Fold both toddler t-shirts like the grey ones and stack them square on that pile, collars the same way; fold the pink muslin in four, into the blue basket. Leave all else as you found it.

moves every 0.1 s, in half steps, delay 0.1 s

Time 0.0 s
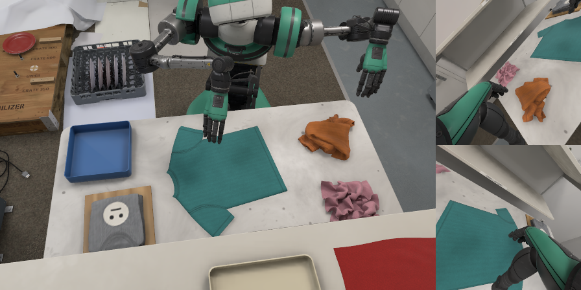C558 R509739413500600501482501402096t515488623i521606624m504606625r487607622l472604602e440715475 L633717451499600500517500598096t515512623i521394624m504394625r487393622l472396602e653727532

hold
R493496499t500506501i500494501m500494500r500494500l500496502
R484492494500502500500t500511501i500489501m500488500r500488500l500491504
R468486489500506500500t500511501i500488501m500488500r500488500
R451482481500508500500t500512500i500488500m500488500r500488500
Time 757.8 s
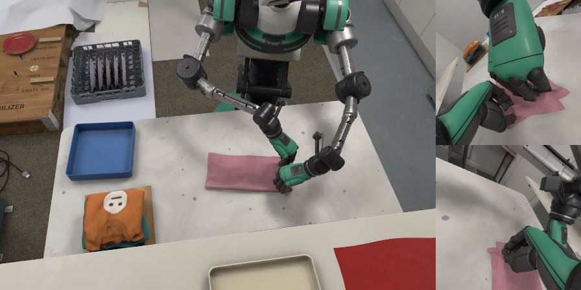C558 R567765399499600500583501445000t514546621i522554626m504552625r488551622l472553609e482725464 L568769375500600500600500503015t515468624i521438625m504439625r487440621l472437609e628724447

Lt500507500i500493500m500493500r500492500l500491500
L503496501l500492500
L503488501
L500482500
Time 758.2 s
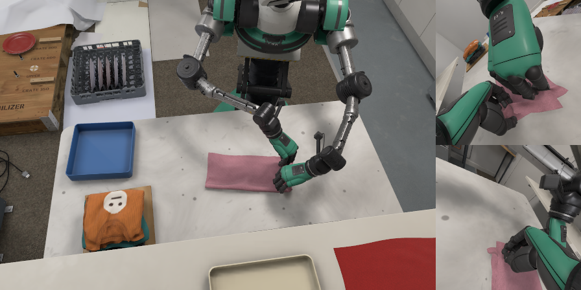C558 R567765399499600500583501445000t514546621i522554626m504552625r488551622l472553609e482725464 L569768375500600500600500503028t515475624i521431625m504432625r487431622l472429609e629724447

L500478500
L498484501
L500492500
hold
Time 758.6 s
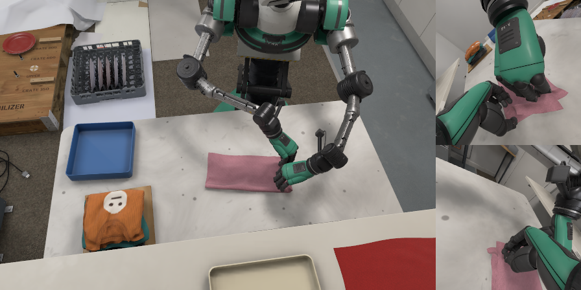C558 R567765399499600500583501445000t514546621i522554626m504552625r488551622l472553609e482725464 L569765375500600500600500503030t515476624i521431625m504431625r487430622l473428609e629723447

hold
R500498504500496500500i500499500 L499496503t500499500m500501500r500501500l500501500
R501494511500492500500t500495501i500501500m500502500r500502500l500502500 L498494505i500501500
R501492517500486500500t500486502i500509501m500508500r500507500l498509501 L500492509500502500500
R500490520500480500500t500479502i500511500m500510500r500511500l500514500 L499490512
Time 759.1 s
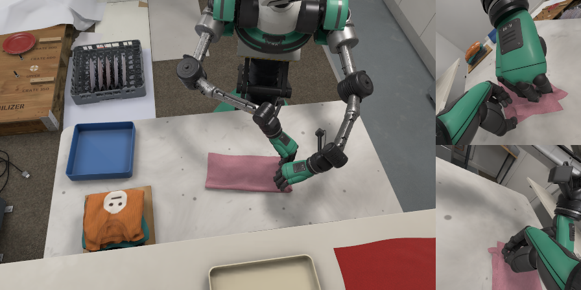C558 R568765400499600500585501447000t514546622i523554626m504552625r488551622l472553609e482725464 L568764375500600500600500503029t515475624i521431625m504432625r487431622l472429609e630723447

R502488523499476498500t500482501i499514500m500514500r500515500 L497488512500502500500
R502488528499472498500r500511500l501507500 L498490514
R503492530500470500500r500507500l501506500 L499490516500502500500
R503494530502472499500t501499501 L497492517500504500500
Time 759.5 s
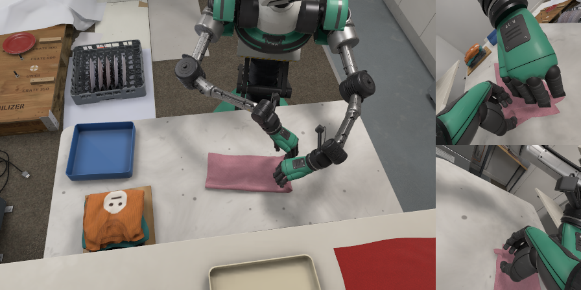C558 R568762405500600499593500463027t514526623i522568626m504566625r488566622l472567609e481726465 L568762378500600500600500501028t515475624i521432625m504432625r487431622l472429609e632723448

R503496530502472499500 L497494517
R500496529501472502500 L497494517500502500500
R501496526501474502500t501501500i500499499 L497494517500502500500
R502496523500478500500 L499496516
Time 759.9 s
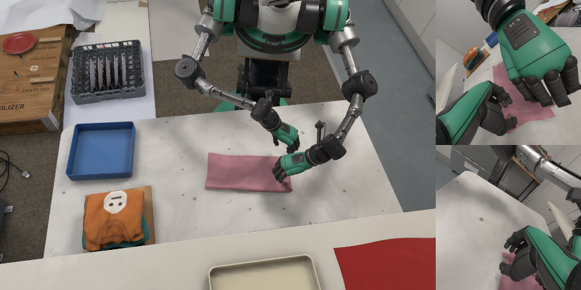C558 R568762411500600500599500484030t515524624i521569626m504568625r488569622l473571609e480726465 L567760382500600499600500499028t515475624i521432625m504432625r487431622l472429609e635724448

R501500517500484500500t500501500 L499498512502502499500
R501500511500488500500 L499498507
hold
R501498502 L501500502
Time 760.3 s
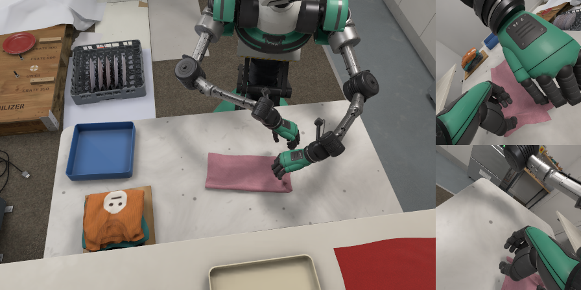C558 R568761415500600499600500497028t515525624i521568625m504568625r488569622l473571609e481727465 L567760384500600500600500498028t515475624i521432625m504432625r487431622l472429609e636725449

hold
hold
B500499500
B504492500
B510479500
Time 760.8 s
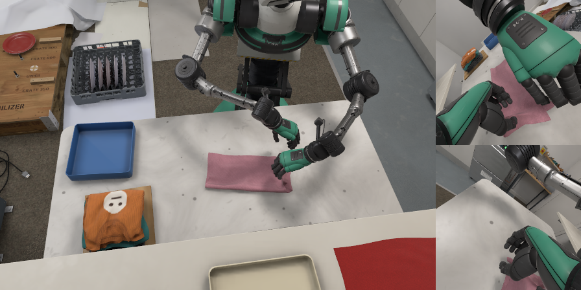C558 R568761415500600500600500497028t515525624i521568625m504568625r488569622l473571609e481727465 L567760384500600500600500498028t515475624i521432625m504432625r487431622l472429609e636725449

B516466501
B521457501
B523452501
B522453501
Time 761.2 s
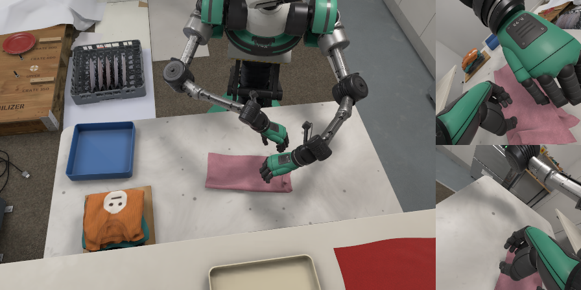C558 R555761411500600500600500498028t515525624i521568625m504568625r488569622l473571609e467727460 L553760379500600500600500498028t515475624i521432625m504432625r487431622l472429609e622725444

B519460501
B514471501
B508485501
hold
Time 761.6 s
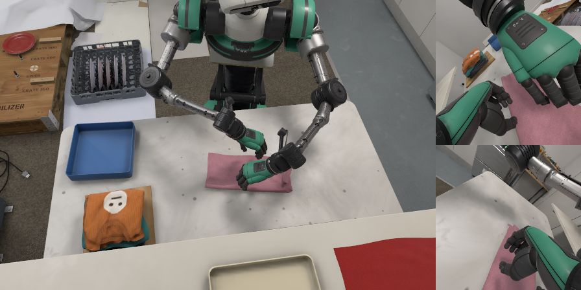C558 R536761404501600500600499498028t515525624i521568625m504568625r488569622l473571609e449727454 L535760373501600500600499498028t515475624i521432625m504432625r487431622l472429609e604725438

hold
hold
hold
hold
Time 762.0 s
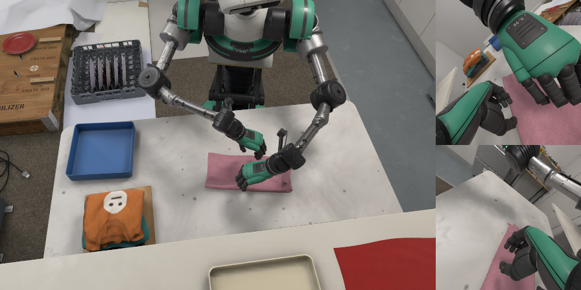C558 R537761404500600500600500498028t515525624i521568625m504568625r488569622l473571609e448727453 L535760373500600500600500499028t515475624i521432625m504432625r487431622l472429609e603725438

R500500500
hold
hold
hold
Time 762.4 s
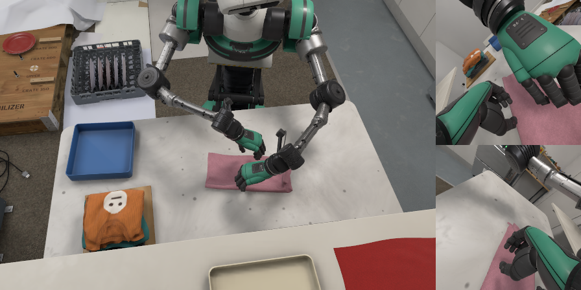C558 R536761404500600500600500498028t515525624i521568625m504568625r488569622l473571609e448727453 L535760373500600500600500498028t515475624i521432625m504432625r487431622l472429609e603725438

R500502500t500498500i500501500m500502500r500502500l500501500 L500502500t500501500i500499500m500498500r500498500l500499500
R502504499t500493500i500507500m500507500r500508500l500507500 L500504500t500507500i500493500m500493500r500493500l500493500
R502508499500502500500t500488500i500512500m500512500r500511500l500510500 L500508500500502500500t500512500i500488500m500488500r500489500l500488500
R502510499r500510500l500509500 L500510500r500490500
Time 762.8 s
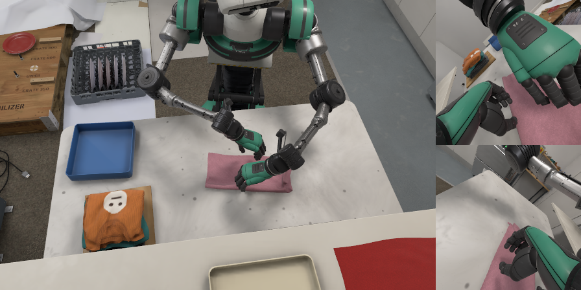C558 R536762404500600500600500498032t515523624i521570625m504571625r488571622l473573609e448727453 L535761372501600500600500498031t515476624i521430625m504430625r487429622l472427609e603725438

R504514498500502500500l500506500 L502512499500502500500
R506516499 L502514499500502500500
R504516500500502500500 L502516499500502500500
R504514498 L501516497500502500500
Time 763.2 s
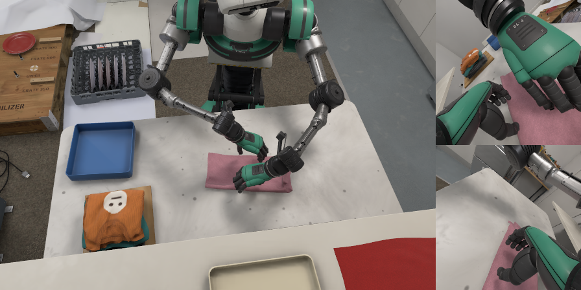C558 R537765403500600500600500497052t515514624i521580625m504581625r488581622l473583610e449728454 L535763372500600500600500497051t515486624i521420625m504420625r487419622l472417609e603726438

R504514498500502500500 L499514498498502501500
R504516498500502500500 L499514498498502501500
R504516498500502500500 L502512499500504500500
R504512498500502500500 L502512499
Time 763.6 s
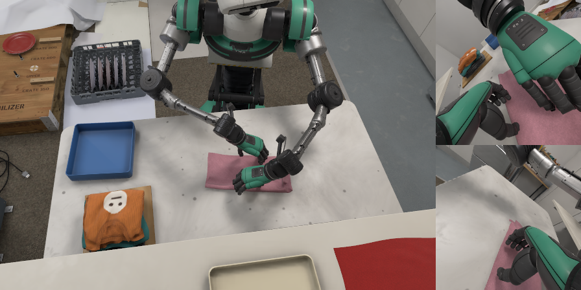C558 R538769403500600500600500495052t515513624i521580625m504581625r488581622l473583610e450730454 L535767372500600500600500495052t515487624i521420625m504420625r487419622l472417609e601727438

R504508498 L500508500
R503504501 L500506500
R501502502
hold
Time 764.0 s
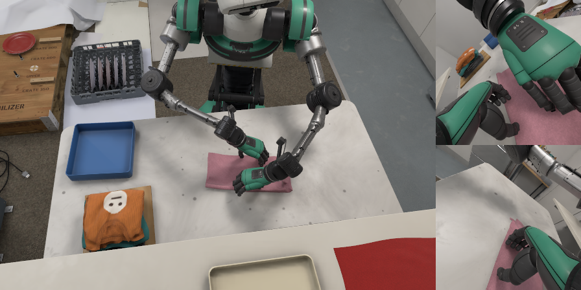C558 R539771403500600500600500494052t515513624i521580625m504581625r488581622l473583610e450731454 L535769372500600500600500494052t515487624i521420625m504420625r487419622l472417609e601728438

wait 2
R500502500 L500500500
R500506500 L500504500
R500508500 L500506500
R500508500 L501506502
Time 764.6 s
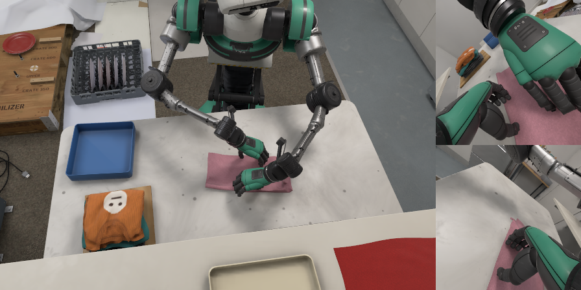C558 R538771403500600500600500494052t515513624i521580625m504581625r488581622l473583610e450731454 L535769371500600500600500494052t515487624i521420625m504420625r487419622l472417609e601728438

R500508500 L501506502
Ri499500500
R500508500 L502506499
Rm501500500
Lt501500500
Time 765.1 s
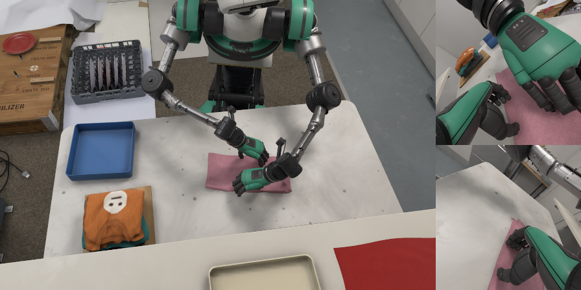C558 R539772403500600500600500494053t515513624i521580625m504580625r488581622l473583610e451731454 L535770372500600500600500494051t515486624i521420625m504420625r487419622l472417609e601728438

Ri500500501
L502506499
R500506500m500500501 Lt500501500
Rt501501500
Ri500501500m499500500 Li500500501
Rt501502500 L502506499m500499501
Ri500502500
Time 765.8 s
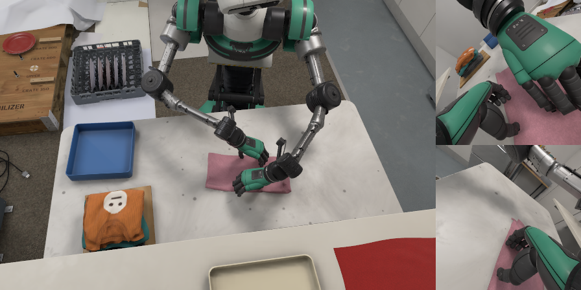C558 R539772403501600500600499494052t515513624i521579626m504580625r488581622l473583610e451731454 L535770372500600500600500494052t515487624i521420625m504420625r487419622l472417609e601728438

hold
L500508500500500500500i500499500
Rt500501501 L502508499501500502500
L502506499501500502500
Ri501502500 Lt500499500
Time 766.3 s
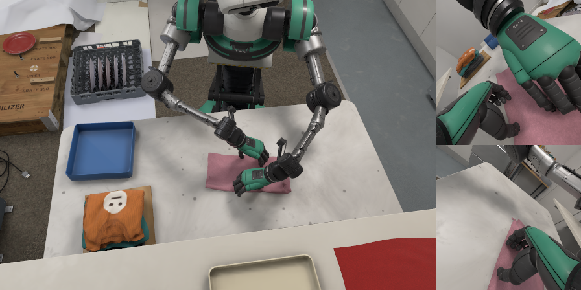C558 R539772403500600500600500494052t515513624i521580626m504580625r488581622l473583610e451731454 L535770372498600500600502494052t515487624i521420626m504420626r487419622l472417609e601729438

Rt500503500i500499500m500499500r500495500l500496500 Lt500497500i500502499m500501499r500505500l500505500
Rt501510499i500494500m500497500r500494500l500494500 Lt500490499i500505499m500503499r500506500l500506500
Rt501518497i500490499m500495499 Lt501484498i500508499m500505499
Rt501520496i500489498m500495499r500497500l500496500 Lt501482497i500509499m500505499r500503500l500503500
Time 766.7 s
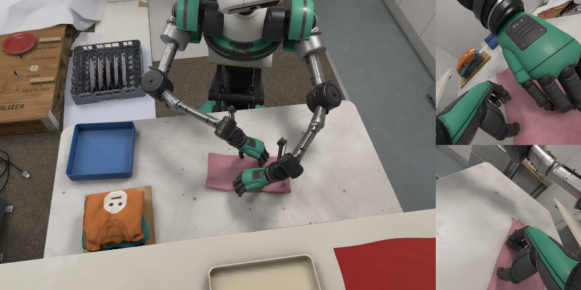C558 R539772403500600500600500494050t515515625i521580626m504580625r488577622l473580610e451731454 L535770372498600500600502494049t515485624i521422625m504421625r487423622l472421609e601729438

Rt501517496i500489498m501493499r500495500l500495500 L500506500t501482497i500510499m500507499r500504500l500504500
R497506499t500506499i500494500r500494500l500494500 Lt500491499r500505500l500505500
Rt500498501r500494500l500494500 L502506499t500499501i500504500m500504500r500506500l500506500
R498506501t499494502i500500501m500498501r500495500l500495500 Lt500504502m500503501r500506500l500506500
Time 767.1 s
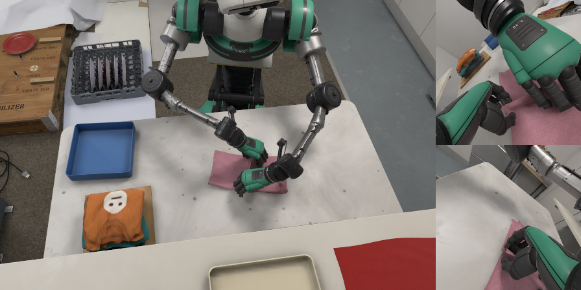C558 R539772403500600500600500494019t516535621i521567624m504572624r488571622l473573610e451731454 L535770372498600500600502494020t516465621i521432624m504428624r487428622l472426609e601729439

R498508501r500496500l500496500 Lt499506502i500500501r500505500l500505500
Rt500496502r500497500l500497500 L502508499m500502501r500504500l500504500
Rt500496501i500501500l500499500 Lt499505501r500501500l500501500
Rt500494501i500503500m500501500r500503500l500503500 Lt500507501i500497500m500498500r500497500l500497500
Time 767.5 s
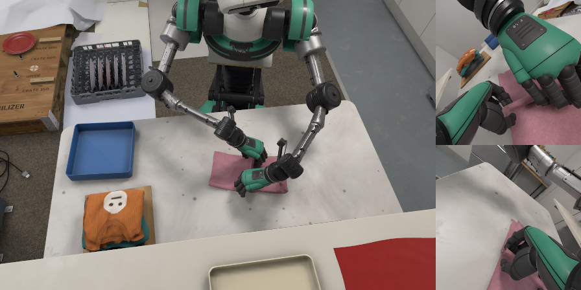C558 R539772403501600500600499494023t515530623i521567625m504570625r488566622l473568610e451731454 L535770372497600500600502494021t516468623i521433625m504431625r487435622l472433609e601729439

Rt500491501i500505501m500503500r500507500l500507500 L502508499t500510502i500495501m500496501r500493500l500492500
Rt500491501i500506501r500508500l500508500 Lt500510502i500494501m500495501r500492500l500492500
Rt500491501i500506501 Lt500510502i500494501
Rt500492501 Lt500510501m500497500
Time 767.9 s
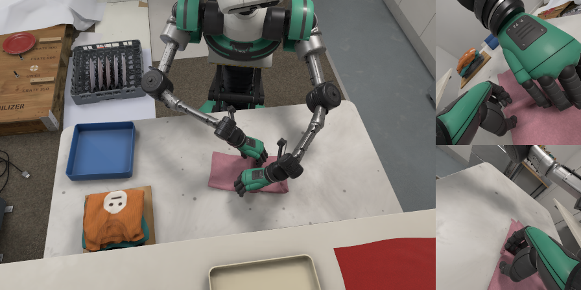C558 R539772403500600500600500494032t515525624i521570625m504573625r488572622l473575610e451731454 L535770372498600500600502494030t515474624i521429625m504428625r487428622l472426610e601729439

Rt500493501i501505501 Lt500510501i500497500
Rt500494501 L504508498
Rt500501500i500501500r500495500l500496500 Lt500499500i500501500m500501500r500505500l500505500
Rt501509499i500496500m500499500l500494500 Lt501491499i500505500m500503500r500506500
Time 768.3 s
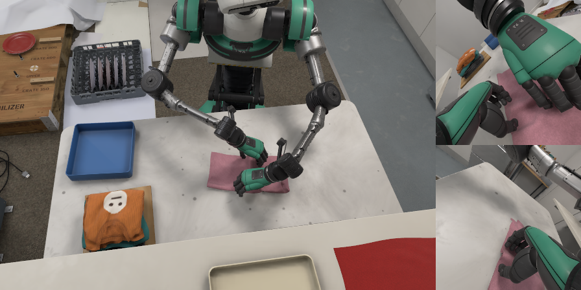C558 R539772403500600500600500494039t515520624i521573625m504573625r488574622l473576610e451731454 L535770372498600500600502494039t515479624i521425625m504426625r487426622l472425609e601729438

R499508498t501517497i500492499m500497500 Lt501484497i500508499m500504499
Rt502521495i500490498m500495499 Lt502481496i500510498m500505499
Rt502522493i499487497m500493498r500497500l500498500 Lt502482495i500510498m500506499r500502500l501502500
Rt501513496m500494499r500496500l500496500 Lt501490497r500503500l500503500
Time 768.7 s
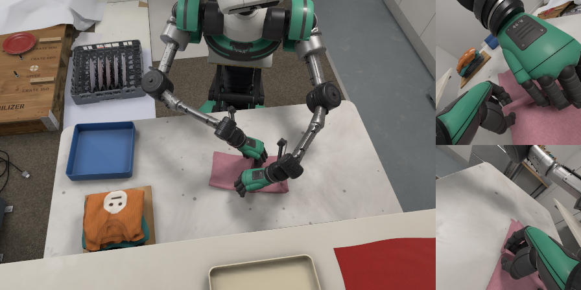C558 R539772403500600500600500494015t516537621i521565624m504569624r488569622l472570610e451731454 L535770372498600500600502494016t516463621i521434624m504431624r487432622l472429609e601729439

R498506501m500496500r500495500 Lt500493498i500506499m500504499r500504500l500504500
Rt500501501m500497501r500496500l500496500 Lt499498500i500503500m500503500l500504500
R498506501t500499501i500497500r500496500l500496500 Lt499501501i500502500m500502500r500503500l500503500
R498508501t499495503i500499501m500500501 L500506500t499505503i500500501m500500501r500503500l500503500
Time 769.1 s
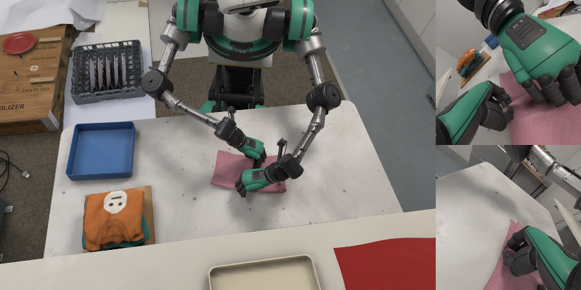C558 R539772403500600500600500494003t516544619i520561623m504563623r488563622l472566610e451731454 L535771372498600500600502494004t517456620i521439624m504436624r487436622l472434610e601729439

Rt499494503i501500501r500497500l500497500 Lt499506503i500499501m500500501l500503500
Rt499493503i501501501 L502508499t499506502i500498501r500502500
Rr500498500l500498500 Lr500502500l500502500
Rt500495501i500502501 Lt500504501r500502500l500502500
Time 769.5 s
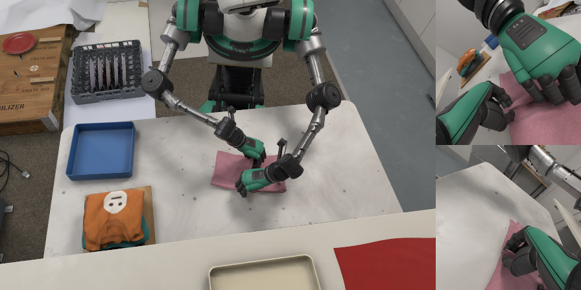C558 R539772403501600500600499494008t515539622i521560624m504563624r488560622l472562610e451731454 L535770372498600500600502494009t516462622i521439624m504436624r487439622l472437609e601729439

Rt500495501m500500501r500499500l500498500 Lt500504501
Ri500503501 Li500497501
Rt500496502m500501501 Lt500504501
Rt500496502
hold
Rt501500500i500500501m500499500r500499500 L502508499t500500501i500499501m500500501
R499508498t500504499i500498500m500498500 L502506499t500494499i500502500m500502500
Ri500498500 Lt501488497i500505499m500503500
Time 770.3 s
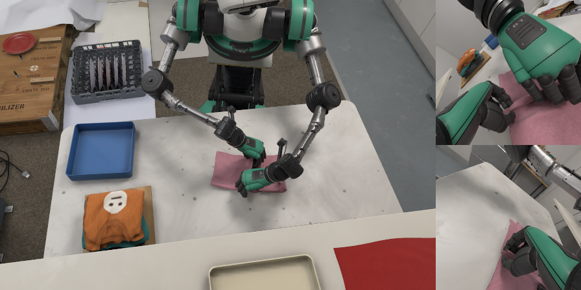C558 R539772403500600500600500494011t515536623i521561624m504563625r488559622l472560610e451731454 L535770372498600500600502494011t515464623i521439624m504436624r487441622l472439609e601729439

Rt500502500r500499500l500499500 Lt501490497m500503499r500501500l500501500
R498506501t501506498i500497499m500498499r500499500 Lt501488495i500507498m500504499r500502500
Rt501510496i500494498m500496499r500498500 L502504499t501491496m500504499l500502500
Rt502517493i500490497m500494499l500499500 Lt502484492i499510496m500506498
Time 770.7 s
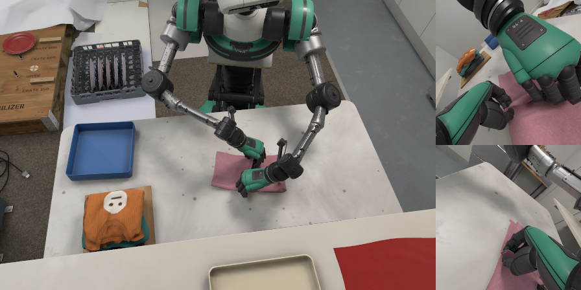C558 R539772403500600500600500494005t515540623i521558624m504561624r488558622l472559610e451731454 L535770372498600500600502494001t516457621i521441624m504439624r487441622l472440609e601729439

Rt503521490i499488496m500494498 Lt503480490i499512495m500507497
Rt503522489i499487495m500494498 Li499513495m500507498r500501500
Rt503523489i499486495r500499500l500498500 Lt503480490
Rm500494498 Li500514495l501501500
Ri500485495r500498500 L500506500t503479490r500501500
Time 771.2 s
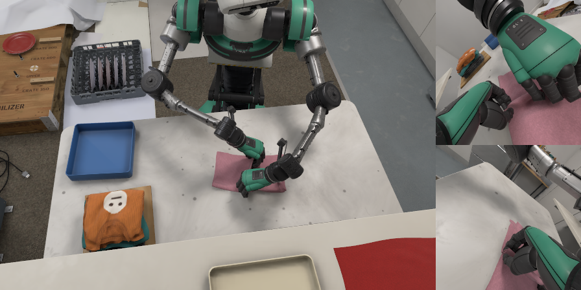C558 R539772403500600500600500494000t515543622i520558624m504558624r488556622l472558610e451731454 L535770372498600500600502494000t516456621i520441624m504440624r487443622l472441609e601729439

Rt504524488i499484494m500493497l500498500 Lm501507497
R500506500r500498499 Lr500501500l500501500
Ri499484493m501493497 L502504499t503478489i498515494m501508497r500501500
Rm501493497
Ri500483493r500499500
hold
Li500516494l500501500
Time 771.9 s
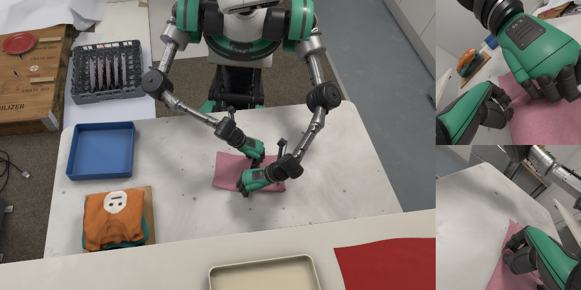C558 R539772402500600500600500494000t515543622i521558625m504557624r488554622l472555610e451731454 L535770372498600500600502494000t516455621i520441624m504440625r487445622l473443609e601729439

hold
hold
L500506500m500508497r500501500
R498502501 L500502500
R498496501 L502496499
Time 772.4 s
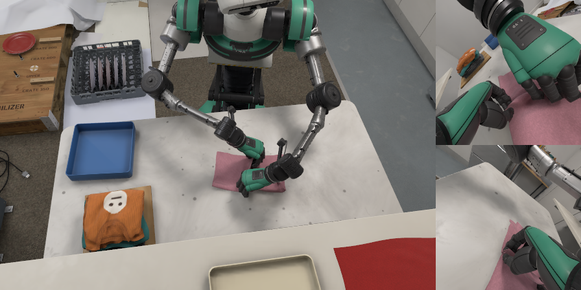C558 R539772403500600500600500494000t515543622i520558625m504557624r488553622l472555610e451731454 L535770372498600500600502494000t516455621i521441625m504441625r487445622l472444609e601729439

R500488500 L502486499
R500476500m500493497 L500474500
R501464502 L498464501i499517494
R501458502 L498458501
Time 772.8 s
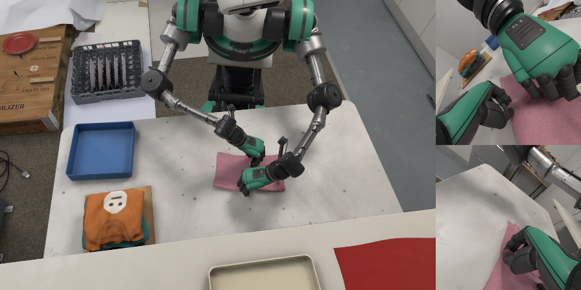C558 R538768402500600500600500494000t515543622i520558625m504557624r488553622l472555610e450730454 L535767371498600500600502494000t516455621i521441625m504441625r487446622l472444609e602728438

R501458502 L500458500t503477489m500508497
R501456502 L500458500t503477488i499517493l500501500
R501456502 L500458500r500501500
R501458502 L501456502t503476488i499518493m501509497
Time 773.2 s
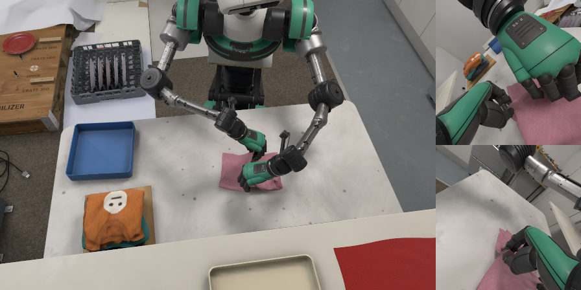C558 R539759403500600500600500494000t515543622i520558625m504557624r488553622l472555610e450727452 L535757372498600500600502494000t516455622i521441625m503442625r487446622l472444609e602725437

R501456502 L498454501
R499456503 L498456501
R499458503 L498456501r500501500l500501500
R499458503e499476494 L499458503t503475487i499519492m501509496
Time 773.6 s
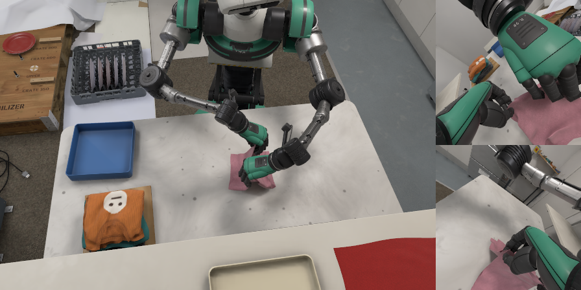C558 R539749403500600500600500494000t515543622i520558625m504557624r488553622l472555610e451723451 L535748372498600500600502494000t516455622i520441626m504442625r487447622l472445609e601721436

R500456504t504524488 L499458503
R498458505 L500458504
R499458507 L499458507
R499458512 L498456510e503478496
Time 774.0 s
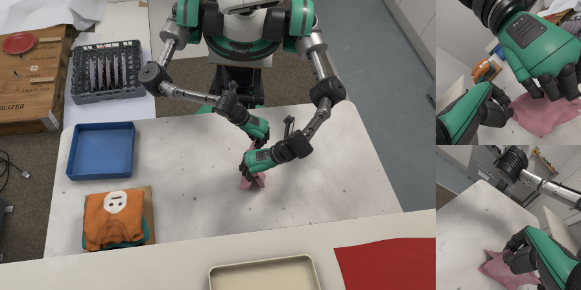C558 R538740403500600500600500494000t515543622i520558625m504557624r488553622l472555610e451718450 L535739372498600500600502494000t516455622i519440626m504443625r487447622l472445609e601717435

R498458514 L497458512e505478497
R497460517 L497458517
R495462522 L496462520
R495462522 L494462520
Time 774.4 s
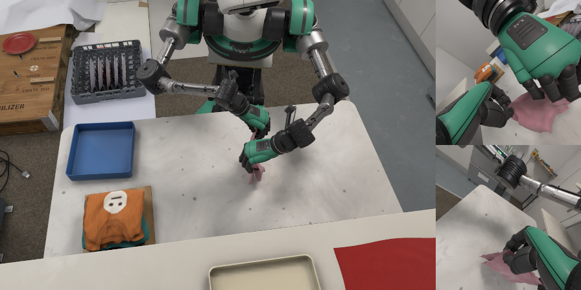C558 R538731406500600500600500494000t515543622i520558625m504557624r488553622l472555610e450715449 L534730376498600500600502494000t516455622i519440626m504443625r487447622l472445609e602713435

R496464524 L495464522
R495466527 L496466524
R495470527 L495470527
R495474527 L495474527
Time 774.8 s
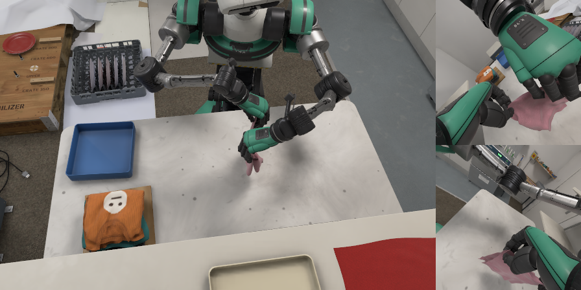C558 R536723412500600500600500494000t515543622i520558625m504557624r488553622l472555610e449712449 L533722381498600500600502494000t516455622i519440626m504443625r487447622l472445609e603711435

R494480525 L495480522
R495486518 L494486516
R498492510 L496492511
hold
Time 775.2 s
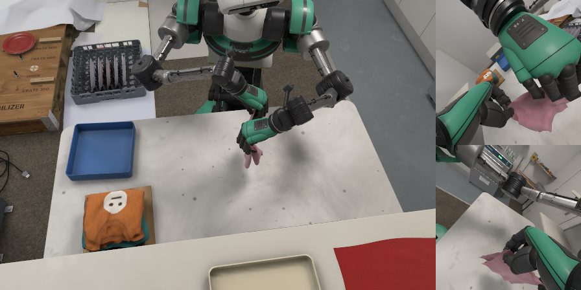C558 R535720416500600500600500494000t515543622i520558625m504557624r488553622l472555610e447710450 L532718385498600500600502494000t516455622i519440626m504443625r487447622l472445609e605710435

hold
hold
hold
hold
